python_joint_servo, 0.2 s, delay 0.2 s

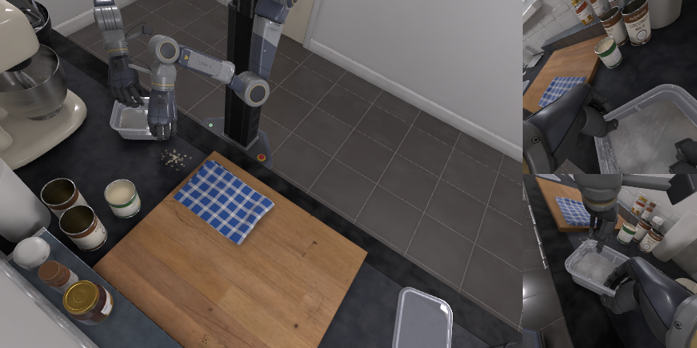R joints 44 63 -95 101 61 -46 23, 463 -12 969, -9 26 -96, 77 63 10, 13, tips 16 31 124, 21 58 125, 4 59 125, -13 56 122, -28 60 109. L joints 8 32 -40 96 -10 -104 68, 519 115 968, 2 -12 -99, -77 -63 6, 8, tips 15 -33 125, 21 -54 126, 4 -58 125, -12 -58 122, -28 -60 109. Torso joints 655. Camera 918 659 1754, -50 -23 -83, -57 81 12
right.servo_j([0.775, 1.093, -1.653, 1.771, 1.059, -0.806, 0.407])
right.gripper.move(0.013)
right.move_thumb(0.016, 0.031, 0.124)
right.move_index(0.021, 0.058, 0.125)
right.move_middle(0.004, 0.059, 0.125)
right.move_ring(-0.013, 0.056, 0.122)
right.move_little(-0.028, 0.060, 0.109)
left.servo_j([0.143, 0.566, -0.696, 1.678, -0.169, -1.817, 1.186])
left.gripper.move(0.008)
left.move_thumb(0.015, -0.033, 0.125)
left.move_index(0.021, -0.054, 0.126)
left.move_middle(0.004, -0.058, 0.125)
left.move_ring(-0.012, -0.058, 0.122)
left.move_little(-0.028, -0.060, 0.109)
torso.move(0.655)

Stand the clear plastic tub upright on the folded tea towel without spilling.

right.gripper.move(0.001)
right.move_thumb(0.015, 0.037, 0.125)
right.move_index(0.021, 0.053, 0.125)
right.move_middle(0.004, 0.051, 0.125)
right.move_ring(-0.013, 0.057, 0.121)
right.move_little(-0.027, 0.055, 0.109)
left.gripper.move(0.000)
left.move_thumb(0.015, -0.042, 0.122)
left.move_index(0.020, -0.047, 0.124)
left.move_middle(0.004, -0.051, 0.125)
left.move_ring(-0.012, -0.049, 0.122)
left.move_little(-0.028, -0.051, 0.109)
